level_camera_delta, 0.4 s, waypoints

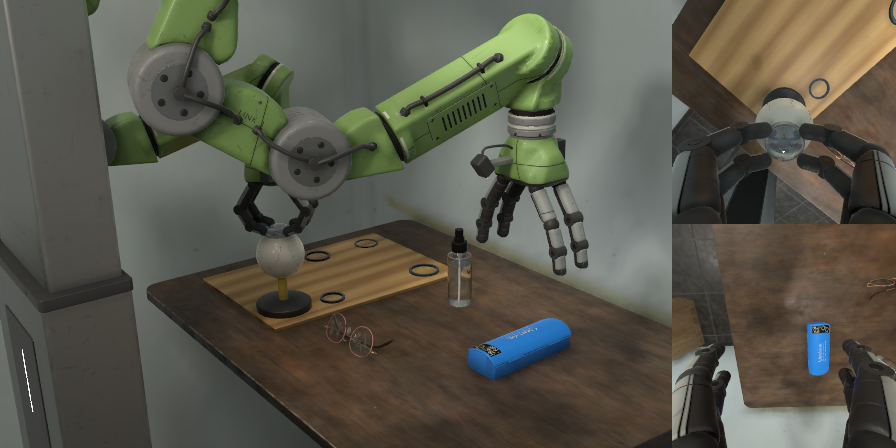R 231 450 1186, 0 100 0, -52 0 85, 126, tips 18 -74 147, 18 74 147, -18 74 147, -18 -74 147. L -124 535 1525, 0 100 1, 97 0 -25, 25, tips 18 22 130, 18 -19 130, -18 -20 131, -18 22 131. Base. Camera 679, -2 33 95, 100 5 0

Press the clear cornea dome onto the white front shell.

R499500499 L500513500500500500485t500498499i500506497m500507497r500490495 B500500500
